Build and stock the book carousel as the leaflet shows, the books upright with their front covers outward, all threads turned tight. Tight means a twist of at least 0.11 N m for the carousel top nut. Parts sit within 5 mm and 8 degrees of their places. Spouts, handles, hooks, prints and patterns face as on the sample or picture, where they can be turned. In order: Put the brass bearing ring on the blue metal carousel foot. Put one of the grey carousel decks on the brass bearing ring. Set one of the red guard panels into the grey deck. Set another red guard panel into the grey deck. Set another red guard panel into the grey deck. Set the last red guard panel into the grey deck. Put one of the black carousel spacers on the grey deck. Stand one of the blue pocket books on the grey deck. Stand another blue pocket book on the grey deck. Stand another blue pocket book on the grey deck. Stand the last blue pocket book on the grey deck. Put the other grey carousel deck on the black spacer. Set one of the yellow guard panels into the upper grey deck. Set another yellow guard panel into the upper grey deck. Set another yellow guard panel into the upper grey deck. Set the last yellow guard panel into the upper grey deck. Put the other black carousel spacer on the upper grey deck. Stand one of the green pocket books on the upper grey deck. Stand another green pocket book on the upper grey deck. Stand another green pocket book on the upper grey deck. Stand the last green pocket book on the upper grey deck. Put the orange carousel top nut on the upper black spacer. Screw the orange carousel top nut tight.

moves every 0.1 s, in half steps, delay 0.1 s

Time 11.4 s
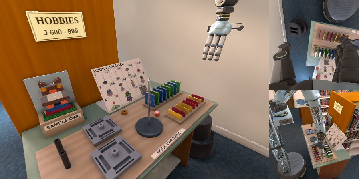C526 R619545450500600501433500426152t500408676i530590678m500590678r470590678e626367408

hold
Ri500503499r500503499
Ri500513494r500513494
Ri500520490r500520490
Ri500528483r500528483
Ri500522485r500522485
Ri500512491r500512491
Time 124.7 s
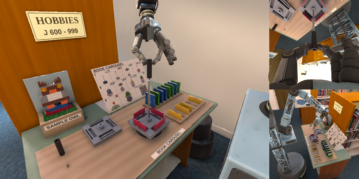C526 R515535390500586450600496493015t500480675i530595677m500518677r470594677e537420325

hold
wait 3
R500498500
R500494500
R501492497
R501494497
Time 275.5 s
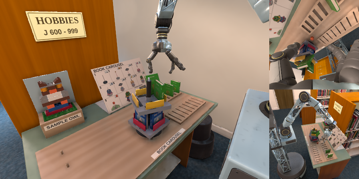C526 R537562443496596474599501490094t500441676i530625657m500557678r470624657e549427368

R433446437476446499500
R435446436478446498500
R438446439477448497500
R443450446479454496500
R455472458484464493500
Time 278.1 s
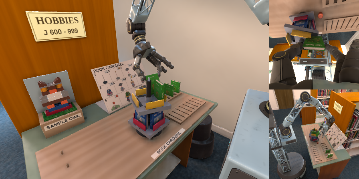C526 R520560415524585453588502548073t500451676i530622659m500547679r470625657e539430363

Rt500519497i500494505m500467492r500493506
R500498500t500520497i500493505m500470493r500492506
R500490504t500522496i500492506m500469492r500492506
R497480508i500493505r500492506
R495476513500502500500i500492505r500492505
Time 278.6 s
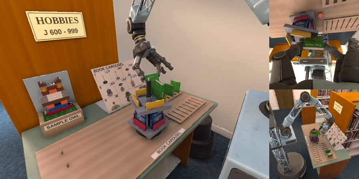C526 R520560415524585453588502548070t500450676i530613667m500543678r470615665e539430363

R493474514i500495503r500492505
R492466516t500521497i500495503r500492505
R491456519i500495503r500492505
R491448519
R491448510503500501500
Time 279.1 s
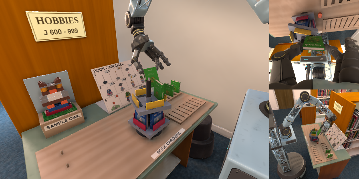C526 R518551419523585453588502547070t500451676i530604672m500543678r470603673e541429362

R485462485516506508500
R479480455529512514500
R478492436539516516500
R478502431544516517500
R479510433544516519500
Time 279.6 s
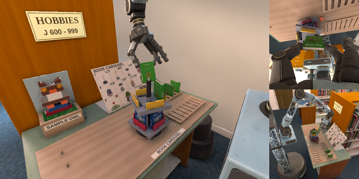C526 R513544413514594468591501541070t500451676i530602674m500543678r470600675e550418349

R486516441538514514500
R499522455527512508500
R503520475515508505500
R503510490
R502502499
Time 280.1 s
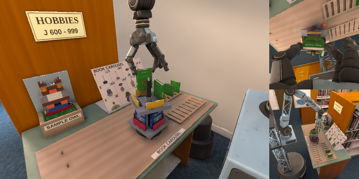C526 R510548401501600494595501530070t500451676i530602674m500543678r470600675e566409331

hold
hold
hold
R501502502
R500508504497500499500
R500510504
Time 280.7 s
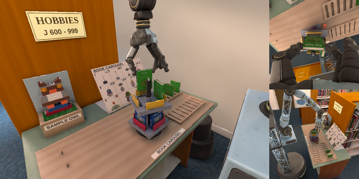C526 R510548401501600495595501530070t500451676i530602674m500543678r470600675e566409331

R499512503497498499500
R500510500498498501500
R500510500
R500510500
R502512499
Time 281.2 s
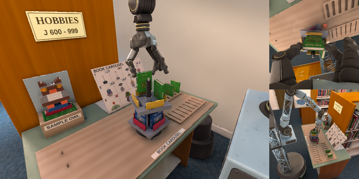C526 R510551402501600493595501531070t500451676i530602674m500543678r470600675e563410333

R502512499
R500510500
R500510500
R500512500
R500512500
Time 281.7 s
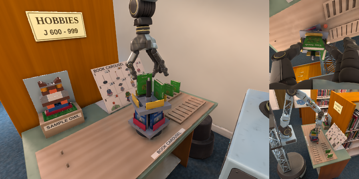C526 R510554401501600493595501531070t500451676i530602674m500543678r470600675e562410334

R500510500
R500510500
R500510500
R500512500
R500510500
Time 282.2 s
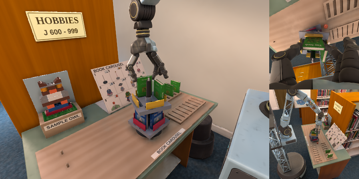C526 R510557401501600493595501531070t500451676i530602674m500543678r470600675e560411335

R502512499
R500500500
hold
hold
hold
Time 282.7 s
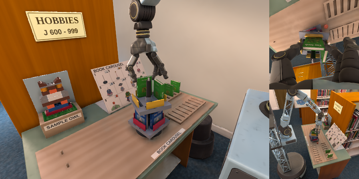C526 R510558401501600493595501531070t500451676i530602674m500543678r470600675e560411335

hold
hold
R500498500
R502494499
R502492499
R502492499
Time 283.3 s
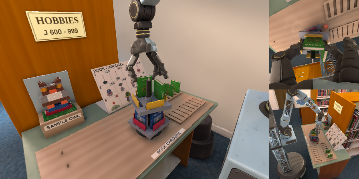C526 R510557401501600493595501531070t500451676i530602674m500543678r470600675e560411335

R502496499
R501502497
R501508497
R500510500
R500510500498500501500
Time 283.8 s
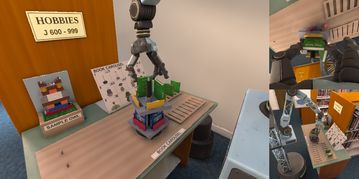C526 R511557401501600493595501531070t500451676i530602674m500543678r470600675e560411335

R500510500
R500510500
R500510500
R500510500
R503512501
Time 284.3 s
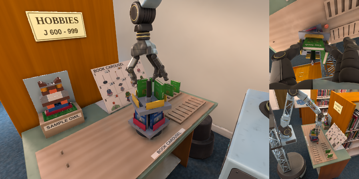C526 R511560401501600492595502531070t500451676i530602674m500543678r470600675e559412336

hold
R500504500
R500500500
hold
hold
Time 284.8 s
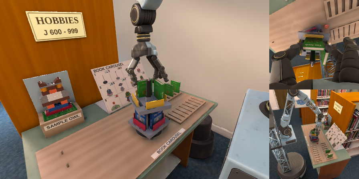C526 R511561401501600492595502531070t500451676i530602674m500543678r470600675e558412337

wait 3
R497500497500492500500
R492500497500484500500
R490500497500482500500
R492500497500482500500
R492500497500482500500
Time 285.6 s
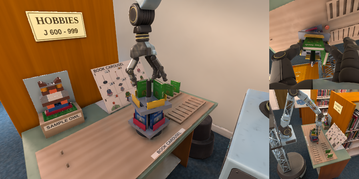C526 R510561401501600492592502539070t500451676i530602674m500543678r470600675e557412337

R492500497500482500500
R492502497500482500500
R492500497500482500500
R493500494500482500500
R493500494500480500500
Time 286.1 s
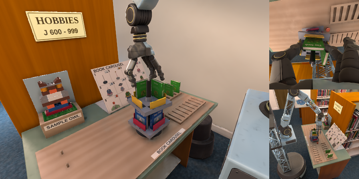C526 R508561400503600493585502553070t500451676i530602674m500543678r470600675e557412337

R494500496500480500500
R494500496500484500500
R495502498500490500500
hold
hold
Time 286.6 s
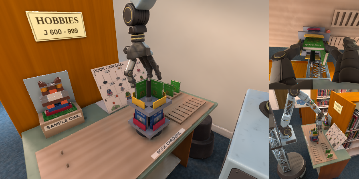C526 R506561399504600493576501565070t500451676i530602674m500543678r470600675e557413337

hold
R500500500t500511499m500484497
R500498500t500501500m500499500
Rt500499500m500501500
Rt500499500
Rt500499500
Rt500499500m500499500
Rt500495500i500501499m500504500r500502499
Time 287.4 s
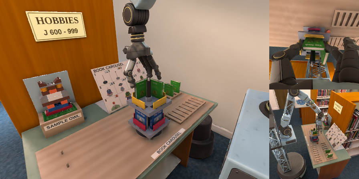C526 R506561399504600493576501565074t500448676i530602674m500546678r470600675e557413337

Rt500491500i500512492m500511500r500513492
Rt500488500i500514491m500515500r500518488
Rt500488500i500515489m500513500r500518488
Rt500490500i500513490m500510500r500512491
Rt500495500r500508493
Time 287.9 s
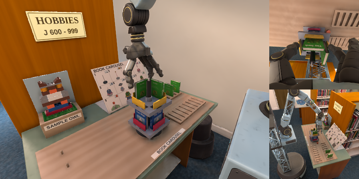C526 R506561399504600493576501565101t500436676i530616664m500561678r470617663e557413337

Ri500506495r500505495
Ri500503497m500501500
hold
hold
R502488499
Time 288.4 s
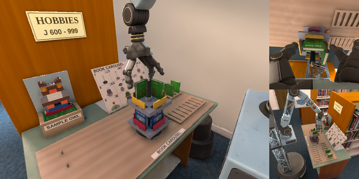C526 R506561399504600493576501565108t500433676i530624657m500564678r470624657e557413337

R503468501t500501500r500501500
R511456515500508500500t500504500m500496500
R523456536500522500500t500505500m500495500
R539480558503536501500m500495500
R551510572503544501500t500503500m500495500
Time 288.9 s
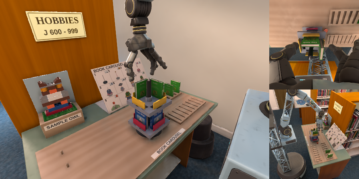C526 R509553403503600493582501557101t500437676i530625657m500561678r470625657e561411335

R558534578502550499500t500502500m500495500
R559540582502550499500t500502500m500495500
R563538580504550500500t500503500m500497500
R564536577504550500500t500504500
R563538576504550498500t500504500
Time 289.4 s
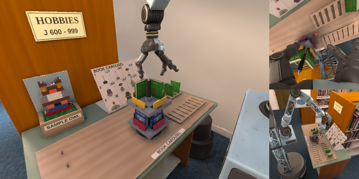C526 R524561424500600495599501517092t500439676i530625657m500555678r470625657e557414345

R562540578504550498500t500501500i500499501m500495500
R562540576504550498500t500506500i500495504m500487499r500497503
R562542576504550498500t500502500i500501500m500501500r500499500
R560544577504550498500t500501500m500504500r500500499
R561542579504550498500r500502498
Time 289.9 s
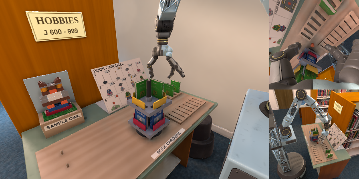C526 R539570441499600497597500476080t500444676i530622659m500547678r470623659e550422359

R562540576504548498500m500503500
R562538578504550498500
R559540575504548498500
R555544570503544497500
R543548552503534497500
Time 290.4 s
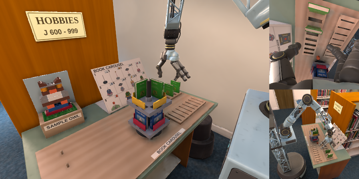C526 R556582463499600499575500434087t500443676i530625656m500554678r470625657e545434376

R523546529502520499500
R509534511
hold
R500504500502500499500
hold
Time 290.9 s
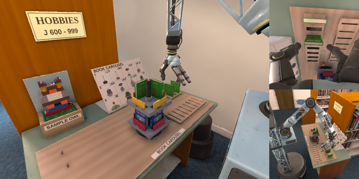C526 R561590469500600500566500425087t500443676i530625656m500554678r470625657e543442386

hold
R500506500
R500516500
R501524502
R501526502m500499500
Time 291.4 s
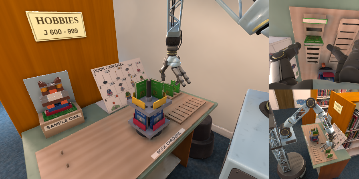C526 R561592469500600500566500425087t500443676i530625656m500554678r470625657e543443386

R500524500t500504500m500496500
R500524500t500507500m500493500
R500518500t500511500m500490500
Rt500507500m500495500
Rt500505499i500497502m500491499r500498502
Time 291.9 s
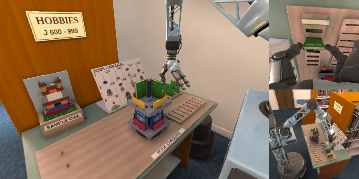C526 R561598470500600500566500425076t500449676i530625656m500548678r470625657e542446389

Rt500511499i500493506m500480497r500493506
Rt500519497i500493506m500469493r500493506
Ri500492506r500492506
Rt500522496i500492506m500469493r500492506
R500488500i500492506r500492506
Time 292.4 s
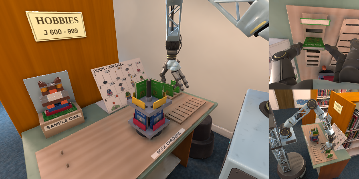C526 R561598469500600500566500425070t500451676i530616664m500544678r470617663e542446389

R500468500t500522496i500492505r500492505
R499448492500496500500i500492505r500492505
R496436480500488500500i500492505r500492505
R491434458498470501500i500492505r500492505
R486438430499452503500i500492505r500492505
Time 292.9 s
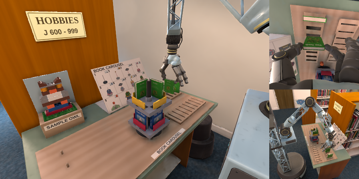C526 R561587467500600500570500429070t500452676i530605671m500545678r470605671e544440384

R482444408497438503500
R480450400496432502500
R479454401496430500500
R476456400496430500500
R478454399496432500500
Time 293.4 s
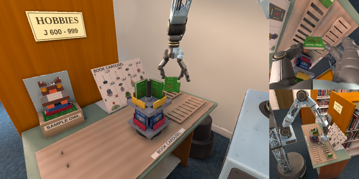C526 R556575446499600499596500472070t500452676i530598676m500545678r470598676e554423365

R479452401496432500500
R479452403496434500500
R479452401496434500500
R479452401496434500500
R479452401495432498500
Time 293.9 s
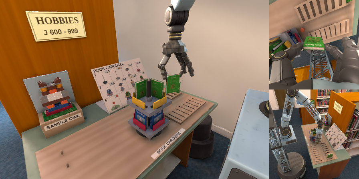C526 R550561418502600497593500537070t500452676i530598676m500545678r470598676e569410344

R477452401495432498500
R474454400495432498500
R469458403496432500500
R462462403497432499500
R450466406498432501500
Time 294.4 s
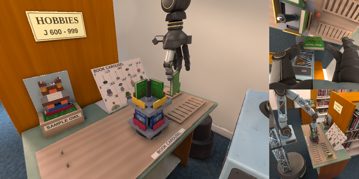C526 R543550392505600497554500584070t500452676i530598676m500545678r470598676e588404325

R441472410499430503500
R428478419498428505500
R415482431497426508500
R407484458497424508500
R402486488495422509500
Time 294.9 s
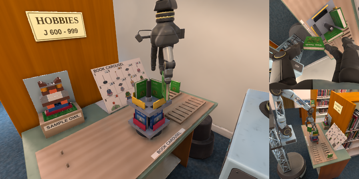C526 R525543371503600500492500600070t500452676i530598676m500545678r470598676e597403317

R405494522494426507500
R413506546495432504500
R435520553497448503500
R460534540499468503500
R483530522499486503500
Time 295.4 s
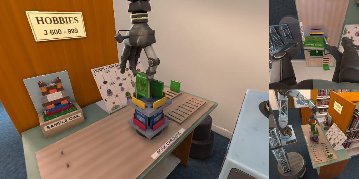C526 R505545378501600498439502579070t500452676i530598676m500545678r470598676e580405323

R495516509
hold
hold
hold
hold
R499504498504500500500
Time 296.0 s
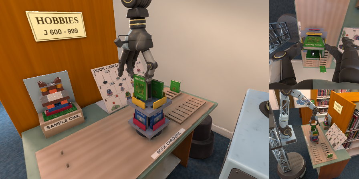C526 R504548380500600498436502577070t500452676i530598676m500545678r470598676e575406326

R498508496506500500500
R500510494506500500500
R501512497504500500500
R502512499
R500512500502498499500
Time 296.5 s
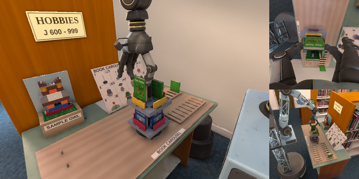C526 R504550379500600502436498577070t500452676i530598676m500545678r470598676e575406325

R498512501
R500512500
R502510499
R500510500
R500512500
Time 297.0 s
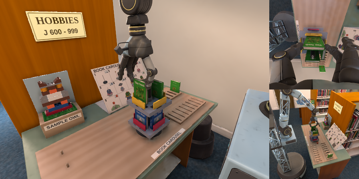C526 R504553379500600503435498576070t500452676i530598676m500545678r470598676e573406326

R500512500
R500512500
R500510500
R500512500
R500512500
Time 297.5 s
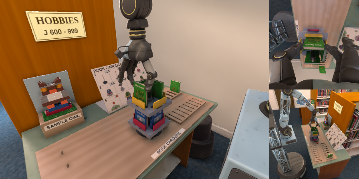C526 R503556379500600503435498576070t500452676i530598676m500545678r470598676e571407327

R500512500
R500500500
hold
hold
hold
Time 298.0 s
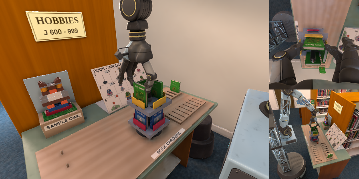C526 R503557379500600503435498576070t500452676i530598676m500545678r470598676e570407327

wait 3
R502504499
R502508499
R500510500
R500512500
R501516502
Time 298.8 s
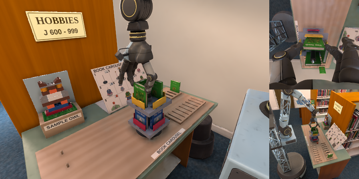C526 R503557379500600503435497576070t500452676i530598676m500544677r470598676e570407327

R501500502500500500500
hold
hold
hold
hold
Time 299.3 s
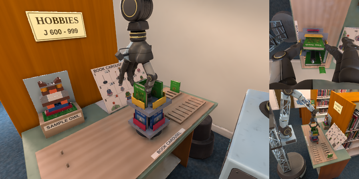C526 R504557379500600504436497576070t500451675i530598676m500544677r470598676e571407327

hold
R500502500499500498500
R500498500
R501494502497500499500
R501492502
R498494501499502498500
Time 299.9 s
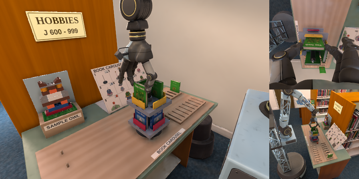C526 R504557379500600503436498576070t500451675i530598676m500544678r470598676e571407327

R497500499
R498506501
R501510502499500498500
R500510500
R500500500500500500500
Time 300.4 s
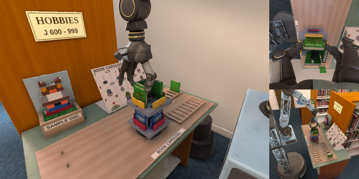C526 R503557379502600503436499577070t500451675i530598676m500544677r470598676e569407327

hold
hold
hold
hold
R500500500
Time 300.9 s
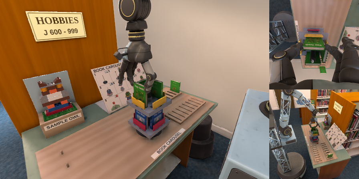C526 R503557379501600503436499577070t500451675i530598676m500544677r470598676e570407327

hold
R500504500
R500508500
R500510500
R500514500
R500516500
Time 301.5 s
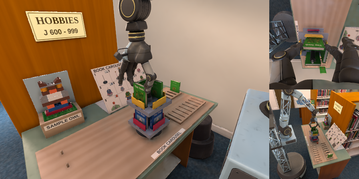C526 R503557379501600503436498577070t500451675i530598676m500544677r470598676e569407327

R501500502
hold
hold
R500502500
hold
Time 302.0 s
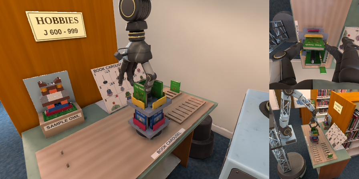C526 R503557379501600503436498577070t500451675i530598676m500544677r470598676e569407327

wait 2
R500496500
R500494500
R500496500497500499500
R500502500497502499500
R499508503
